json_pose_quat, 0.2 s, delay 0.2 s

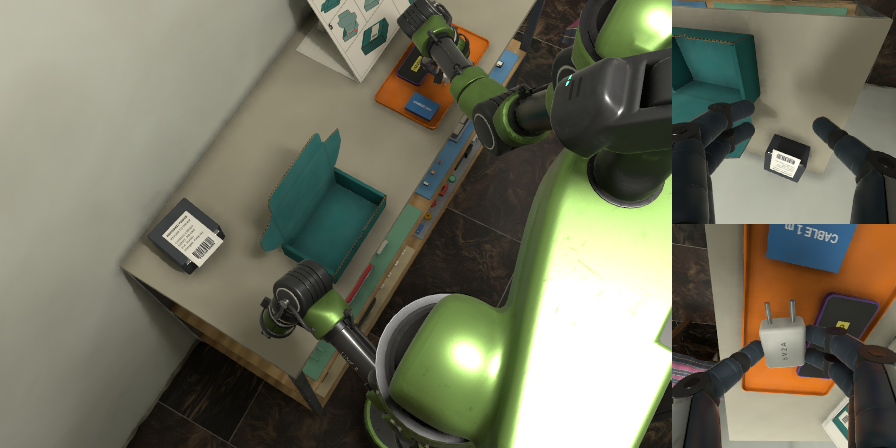R 432 -542 869, 9 -18 -98, 96 29 3, 33, tips 0 -25 145, 12 25 146, -12 25 146. L 409 147 982, 27 -30 -91, 7 95 -29, 53, tips 0 35 145, 12 -35 146, -12 -34 147. Base. Camera 83 360 2325, 23 -28 -93, -84 -54 -5
{"right": {"position": [0.432, -0.542, 0.869], "rotation": [0.088, 0.595, 0.798, -0.046], "gripper": 0.033, "thumb": [0.000, -0.025, 0.145], "index": [0.012, 0.025, 0.146], "middle": [-0.012, 0.025, 0.146]}, "left": {"position": [0.409, 0.147, 0.982], "rotation": [0.139, 0.013, 0.978, -0.152], "gripper": 0.053, "thumb": [0.000, 0.035, 0.145], "index": [0.012, -0.035, 0.146], "middle": [-0.012, -0.034, 0.147]}, "base": [0.000, 0.000, 0.000]}

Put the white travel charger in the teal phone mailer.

{"right": {"position": [0.433, -0.453, 0.891], "rotation": [0.112, 0.353, 0.929, 0.007], "gripper": 0.018, "thumb": [0.000, -0.013, 0.141], "index": [0.012, 0.015, 0.144], "middle": [-0.012, 0.014, 0.144]}, "left": {"position": [0.409, 0.148, 0.982], "rotation": [0.139, 0.013, 0.978, -0.153], "thumb": [0.000, 0.036, 0.145], "middle": [-0.012, -0.035, 0.146]}}
